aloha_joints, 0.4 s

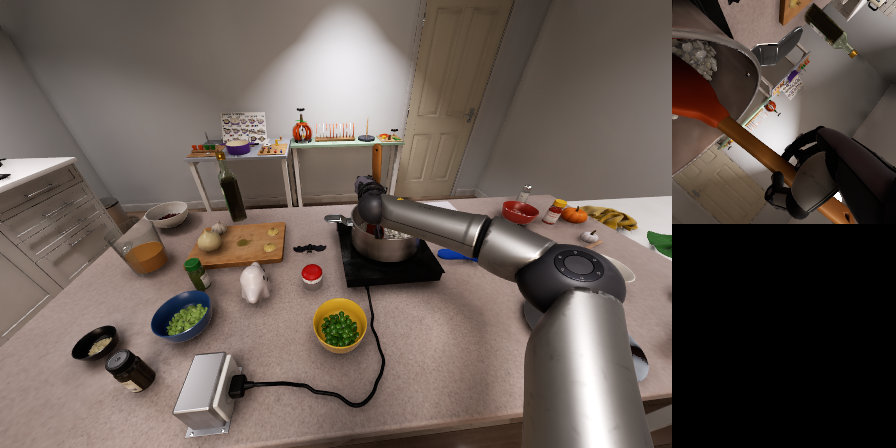R joints 119 36 62 84 -151 -50 9, 713 -188 1180, 67 -72 -18, 73 68 -1, 7, tips 13 25 91, 16 52 91, 5 38 53, -8 37 47. Torso joints 775. Base. Head -6 35. Camera 139 -10 1465, 81 -8 -58, -10 -99 0
[2.071, 0.621, 1.076, 1.474, -2.644, -0.881, 0.156, 0.09, 0.013, 0.025, 0.091, 0.016, 0.052, 0.091, 0.005, 0.038, 0.053, -0.008, 0.037, 0.047, 0.775, 0.000, 0.000, 0.000, -0.100, 0.617]

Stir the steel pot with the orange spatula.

[2.120, 0.721, 1.059, 1.619, -2.662, -0.922, 0.164, 0.00, 0.017, 0.047, 0.077, 0.020, 0.029, 0.073, 0.005, 0.038, 0.053, -0.008, 0.037, 0.047, 0.775, 0.000, 0.000, 0.000, -0.100, 0.617]
